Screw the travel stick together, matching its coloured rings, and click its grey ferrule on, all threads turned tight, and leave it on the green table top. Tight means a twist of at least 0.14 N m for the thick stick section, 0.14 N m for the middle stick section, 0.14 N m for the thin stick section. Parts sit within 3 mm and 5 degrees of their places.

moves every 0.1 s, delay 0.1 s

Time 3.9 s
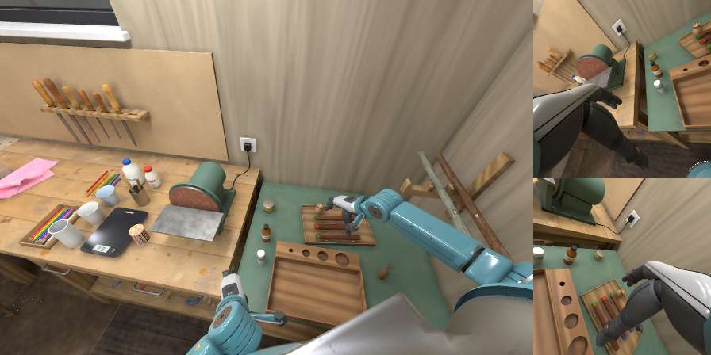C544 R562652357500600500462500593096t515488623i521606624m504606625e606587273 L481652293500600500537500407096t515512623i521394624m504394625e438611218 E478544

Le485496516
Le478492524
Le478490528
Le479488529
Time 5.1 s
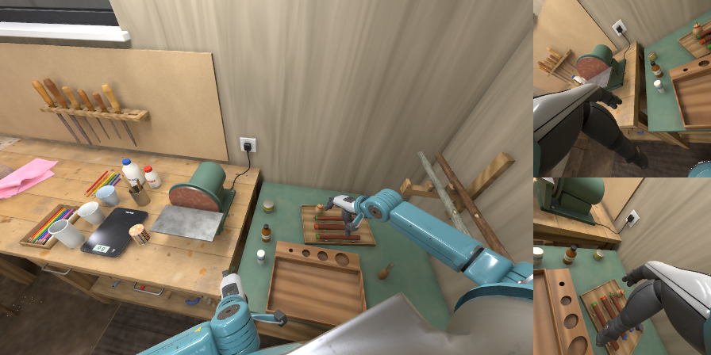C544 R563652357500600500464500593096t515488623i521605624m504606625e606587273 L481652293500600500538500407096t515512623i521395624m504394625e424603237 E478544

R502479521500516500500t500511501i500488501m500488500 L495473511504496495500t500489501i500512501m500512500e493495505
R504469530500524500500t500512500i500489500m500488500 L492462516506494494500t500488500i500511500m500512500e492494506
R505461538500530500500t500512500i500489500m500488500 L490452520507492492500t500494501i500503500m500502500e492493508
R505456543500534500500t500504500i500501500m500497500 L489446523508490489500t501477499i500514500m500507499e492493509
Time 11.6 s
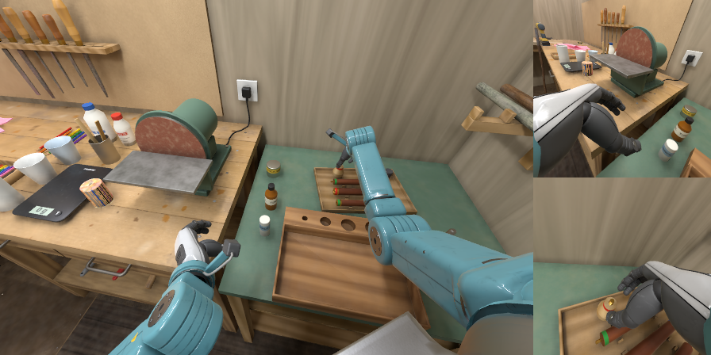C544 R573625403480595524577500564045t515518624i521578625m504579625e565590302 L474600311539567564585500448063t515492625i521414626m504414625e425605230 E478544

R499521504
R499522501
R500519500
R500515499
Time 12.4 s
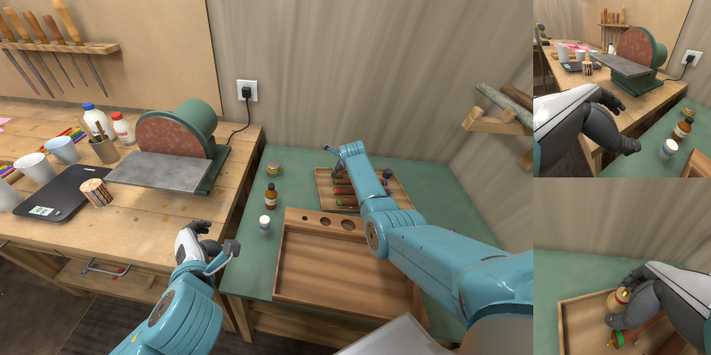C544 R572638405480595524577500564051t515514624i521579625m504580625e563588304 L474600311539567564585500448063t515492625i521414626m504414625e425605230 E478544

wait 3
Rt500505500i500495500m500495500
hold
Rt500505500i500495500m500496500
Rt500504500i500495500m500496500
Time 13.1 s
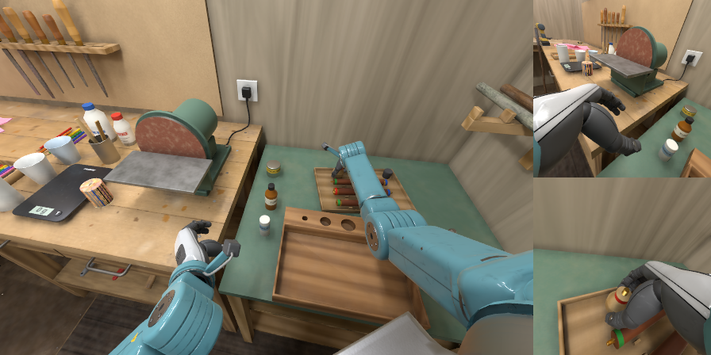C544 R572638405481595524577500564044t515517624i521576625m504576625e563589304 L474600311539567564585500448063t515492625i521414626m504414625e425605230 E478544

Rt500504500i500495500m500496500
Rt500501500i500498500m500496500
Rt500499500i500501500m500496501
Ri500501500m500496501
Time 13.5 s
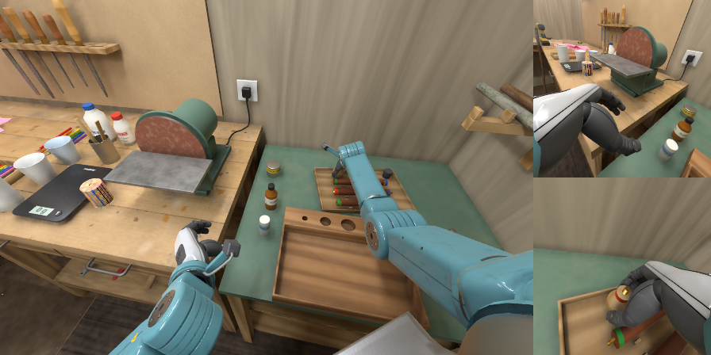C544 R572638405480595524577500564038t515519625i521573626m504571625e563589304 L474600311539567564585500448063t515492625i521414626m504414625e425605230 E478544

Rt500508499i500495499m500499499
Rt501516497i500490498m500498498
Rt501513498i500493499m500499499
Rt501512498i499492499m500497499
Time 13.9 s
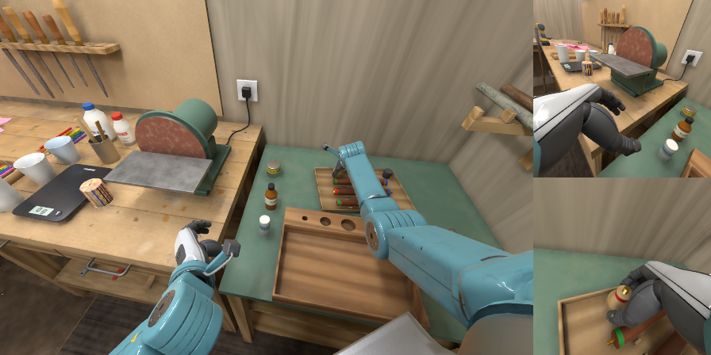C544 R572638405480595524577500564036t515521624i522572625m504571625e563589304 L474600311539567564585500448063t515492625i521414626m504414625e425605230 E478544

Rt501513498m500496499
Rt501514498i499490498m500495499
R500499500t501514497
R500496500i500489498
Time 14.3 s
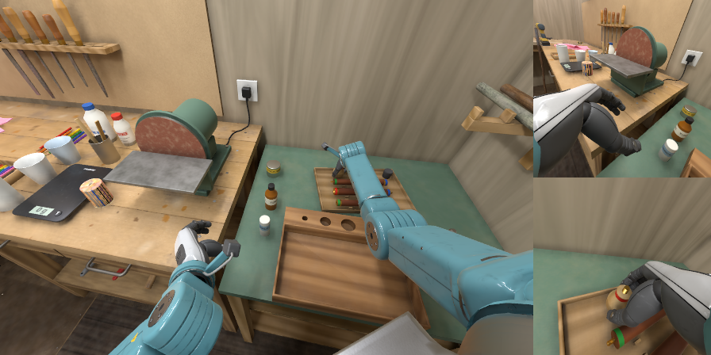C544 R572638405480595524577500564035t515521625i521572626m504571625e563589304 L474600311539567564585500448063t515492625i521414626m504414625e425605230 E478544

R500489500t501515497
R500481500m500495498
R500471500i499489497
R500461500t501516496
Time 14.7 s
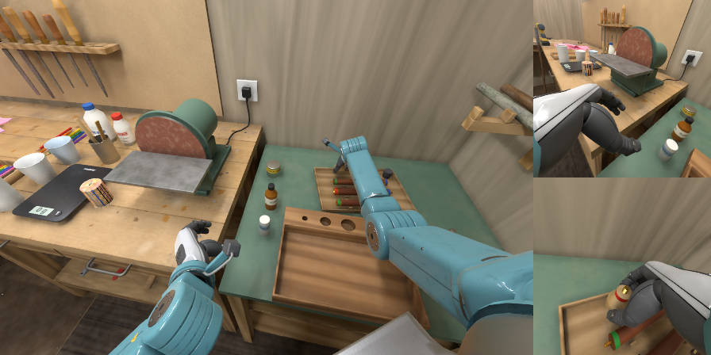C544 R572630405481595524577500564035t515521624i521571626m504571625e564589304 L474600311539567564585500448063t515492625i521414626m504414625e425605230 E478544

R496457496500498500500t501517496i499488497m501495498
R491461490499494500500t501519495i500487497m501494498
R484471481499490500500
R476482473500485500500t501519496
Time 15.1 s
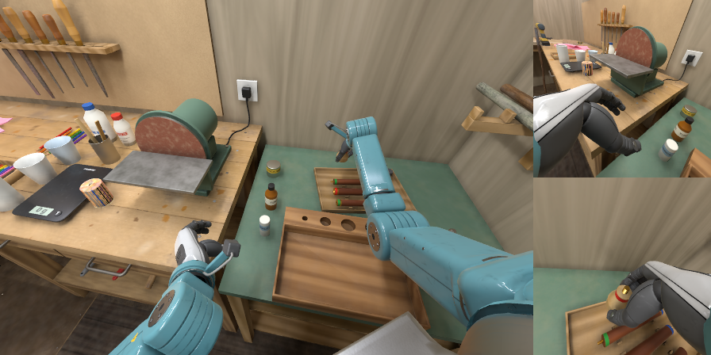C544 R569614400479595522572500569035t515521624i521571625m504570625e564590302 L474600311539567564585500448063t515492625i521414626m504414625e425605230 E478544

R469491466500481500500
R465497462499479501500e508520473
R463500460499478501500
R463501459499477500500
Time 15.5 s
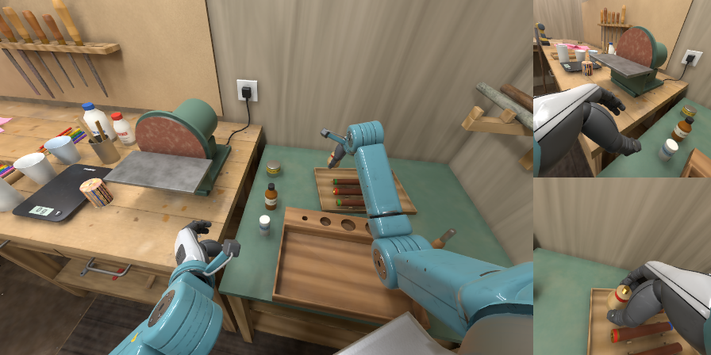C544 R556612387474595516552500585035t515521624i522571625m504570625e566597294 L474600311539567563585500448063t515492625i521414626m504414625e425605230 E478544

R463501459500477500500
R462501460500477501500
R462501460499477501500
R462501459499477500500
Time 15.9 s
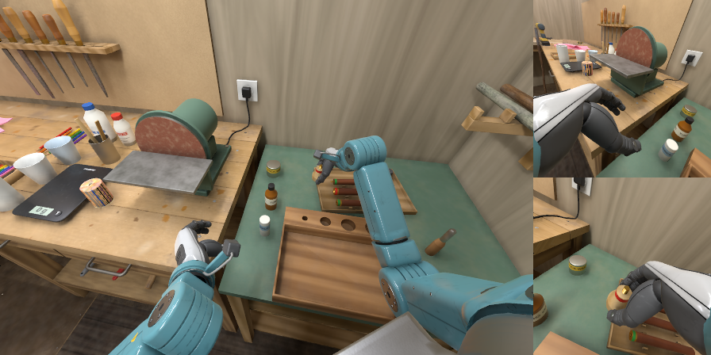C544 R540612369470595507522499598035t515521624i522571625m504570625e568603283 L474600311539567564585500448063t515492625i521414626m504414625e425605230 E478544

R462501459499477500500
R462501460499477501500
R462501460499477501500
R462501460499477501500
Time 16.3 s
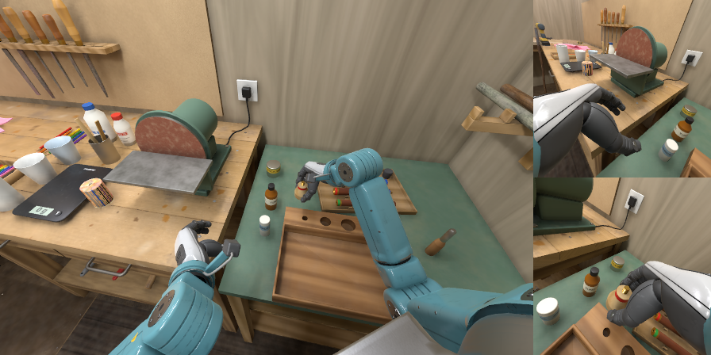C544 R524612352470595497488500599035t515521624i522571625m504570625e570606276 L474600311539567564585500448063t515492625i521414626m504414625e425605230 E478544

R462501459499477500500
R462500459499477500500
R462500460499478501500
R462501461500478501500
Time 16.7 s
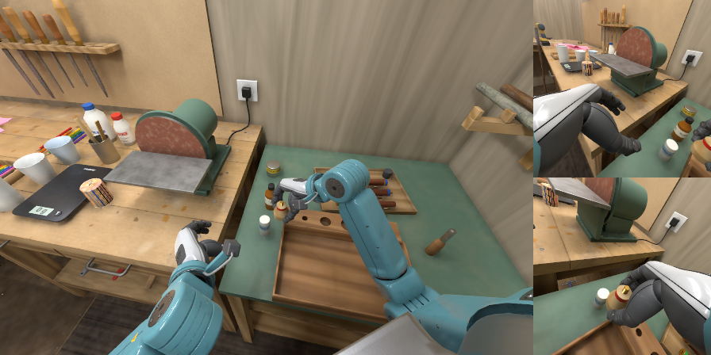C544 R506612332474595485453501588035t515521624i522571625m504570625e568607271 L474600311539567564585500448063t515492625i521414626m504414625e425605230 E478544

R466504464500480500500
R471509469499483500500
R479517478499487501500t503519496
R487526486500492501500
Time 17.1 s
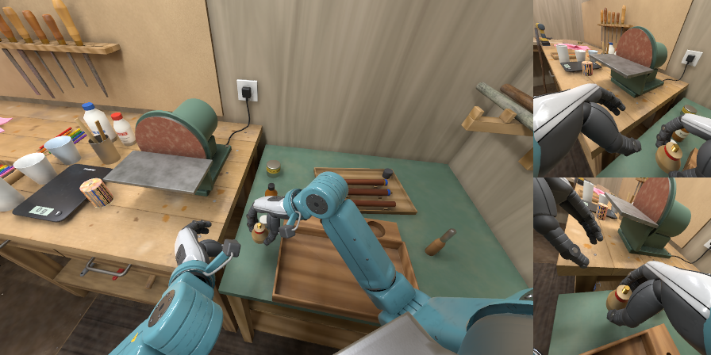C544 R495615319478595479433501575035t515521624i522571625m504570625e566608270 L474600311539567564585500448063t515492625i521414626m504414625e425605230 E478544

R494533493500496500500
R498537498
R500536500
R501532500
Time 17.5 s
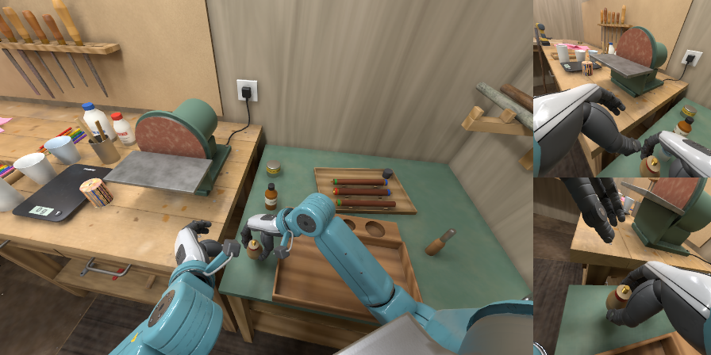C544 R492629316479595478429501571035t516521624i522571625m504570625e568609265 L474600311539567564585500448063t515492625i521414626m504414625e425605230 E478544

R501524500
R500517500
R500510501
R500505500
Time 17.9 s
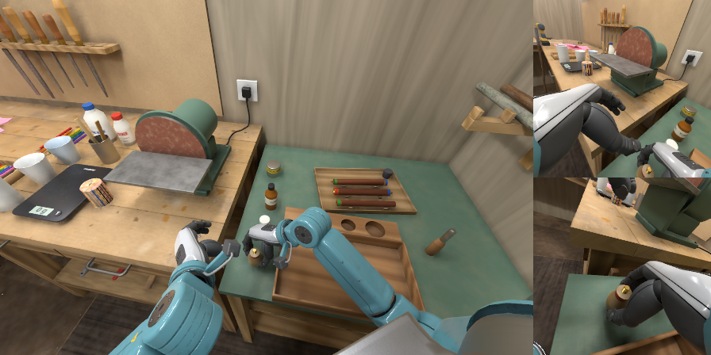C544 R493639316479595478429501571035t516521624i522571625m504570625e570610261 L474600311539567564585500448063t515492625i521414626m504414625e425605230 E478544

R500502500
hold
hold
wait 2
Rt500519496
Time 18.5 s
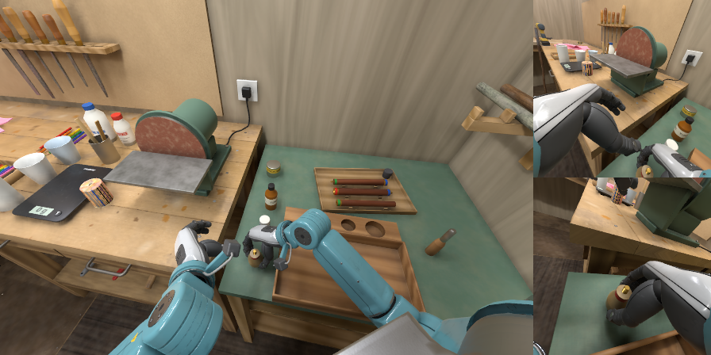C544 R493640316479595478429501571035t516521624i522571625m504570625e570610260 L474600311539567564585500448063t515492625i521414626m504414625e425605230 E478544

hold
hold
Rt501510498i499494498m500497499
Rt501500500i500500501m500499500
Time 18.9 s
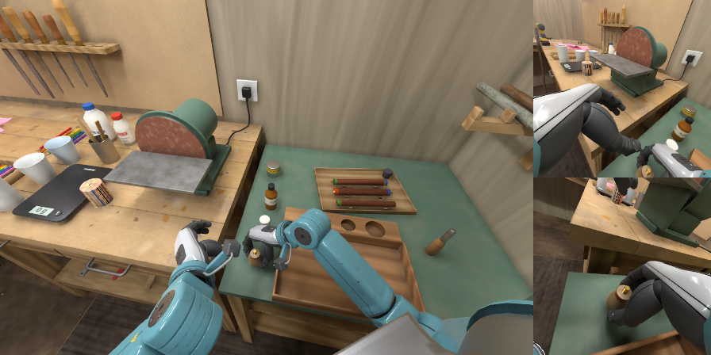C544 R493640316479595478429501571035t515521624i521571625m504570625e570610260 L474600311539567564585500448063t515492625i521414626m504414625e425605230 E478544

Rt501499500i500501500m500501500
Rt500499500i500501500m500502500
Rt500499500i500502500m500502500
Rt500498500i500503500m500503500
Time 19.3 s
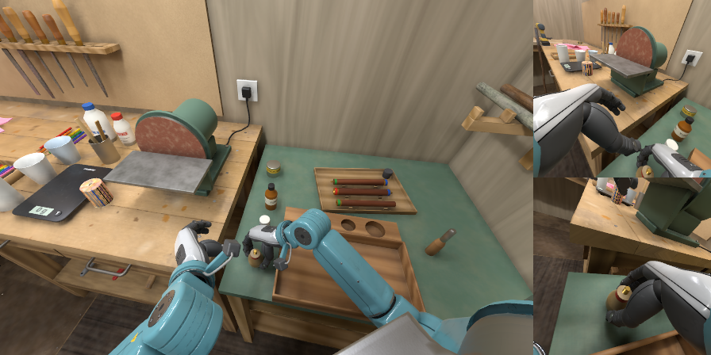C544 R493640316479595478429501571039t516518625i522573626m504572625e570610260 L474600311539567564585500448063t515492625i521414626m504414625e425605230 E478544

Rt500494500i500507500m500507500
Rt500495500
Rt500497500
hold
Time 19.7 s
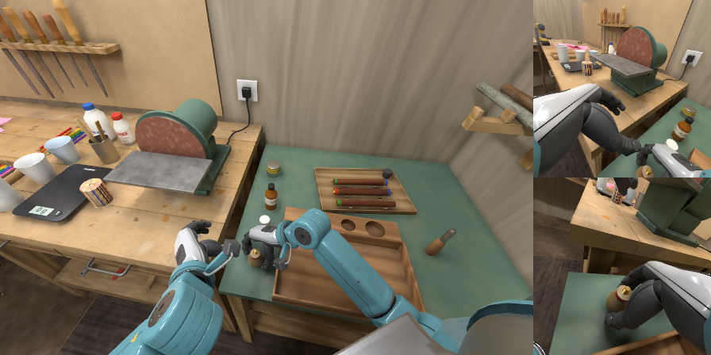C544 R493640316479595478429501571051t515513625i522580626m504579625e570610260 L474600311539567564585500448063t515492625i521414626m504414625e425605230 E478544

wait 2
R500497500
R500493500
R500486500
R501478501501501500500
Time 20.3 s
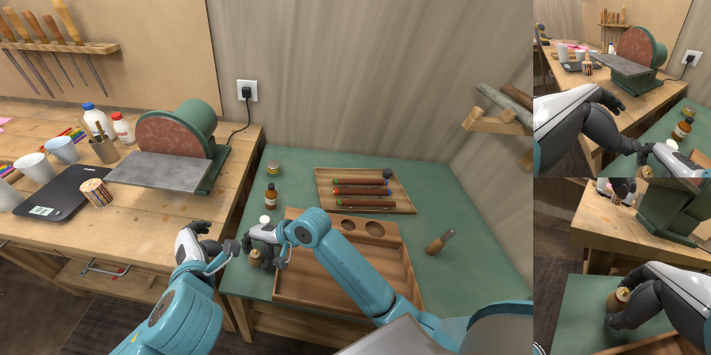C544 R493637316479595478429501571051t515513625i522580626m504579625e570610261 L474600311539567564585500448063t515492625i521414626m504414625e425605230 E478544

R507473503503503497500e497500505 L501502500
R515472507505506493500e499499506 L503506499
R525476511508509490500e504498506 L506510499
R536483516510511488500 L505508499
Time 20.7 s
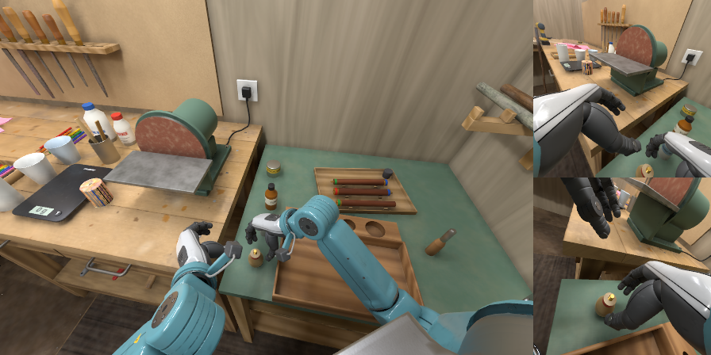C544 R497627319484598485434501575051t515513625i522580626m504579625e569609263 L475602310539567564585500448063t515492625i521414626m504414625e425605230 E478544

R533490515509510489500
R517495508
R504499502501502498500
hold
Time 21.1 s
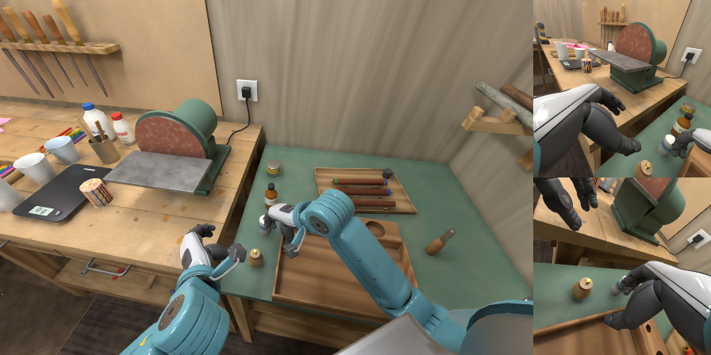C544 R508623324495600496443500582051t515513625i522580626m504579625e573608264 L476603310539567564585500448063t515492625i521414626m504414625e426605229 E478544

hold
R506500503500501500500
R513500507500502500500
R523500512500504499500
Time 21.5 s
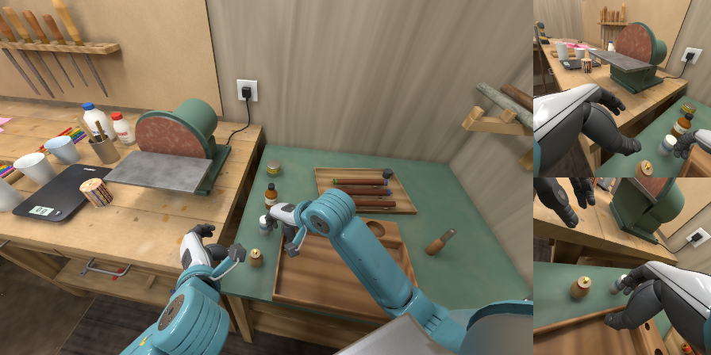C544 R511623325495600496445500583051t515513625i522580626m504579625e574608264 L476603310539567564585500448063t515492625i521414626m504414625e426605229 E478544

R532500517500506499500 L501501501
R542499523501509499500 L503502502
R549499527501510499500 L508504504
R553499529501510499500 L515507508
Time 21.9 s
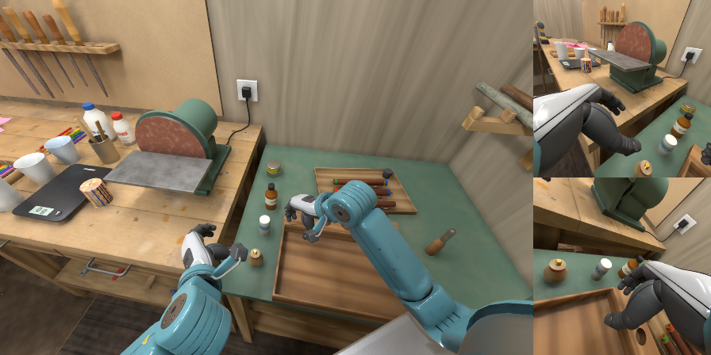C544 R528622334496600497455501589051t515513625i522580626m504579625e583605264 L477604311539567564585500448063t515492625i521414626m504414625e427605229 E478544

R554499529500511498500 L520511512
R553499529500511498500 L524516515e519499510
R553499529501511498500 L524521514e518499509
R553499529501511498500 L520526510e514501503
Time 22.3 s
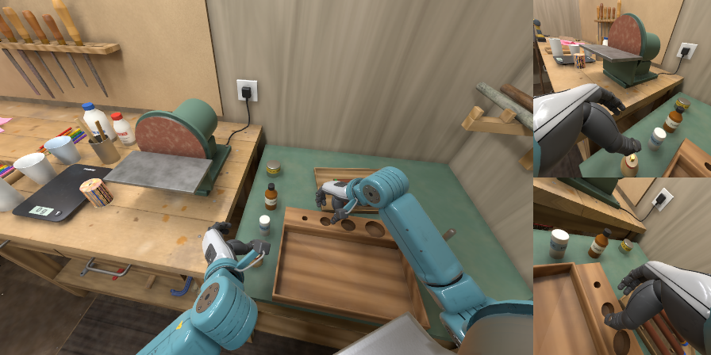C544 R548622345497600498468501595051t515513625i522580626m504579625e589602266 L485610316539567564585500448063t515492625i521414626m504414625e433606232 E478544

R553499529501511498500 L514531505e510502497
R552499529502510499500 L508533501e504503493
R553500528502510500500 L504533497500500500500e501504491
R554500528503509503500 L502531494e500504490
